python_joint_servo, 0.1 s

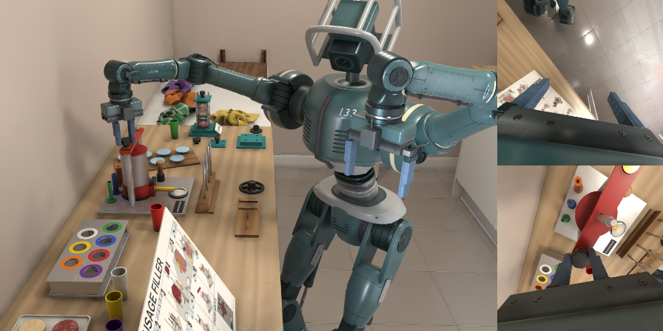R joints 116 65 -108 75 -81 99 104, 483 -476 237, 0 0 -100, -100 8 0, 32. L joints -21 129 43 92 -52 102 -152, 401 337 389, 0 0 -100, 0 100 0, 110. Torso joints 409. Base. Camera 1158 797 826, -61 -66 -43, -74 68 1
right.servo_j([2.032, 1.131, -1.878, 1.307, -1.419, 1.727, 1.813])
right.gripper.move(0.032)
left.servo_j([-0.367, 2.250, 0.757, 1.612, -0.914, 1.787, -2.648])
left.gripper.move(0.110)
torso.move(0.409)
base.move(0.000, 0.000, 0.000)

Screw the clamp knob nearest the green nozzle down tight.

right.servo_j([2.059, 1.125, -1.919, 1.307, -1.392, 1.721, 2.278])
right.gripper.move(0.000)
left.servo_j([-0.366, 2.249, 0.757, 1.610, -0.914, 1.788, -2.649])
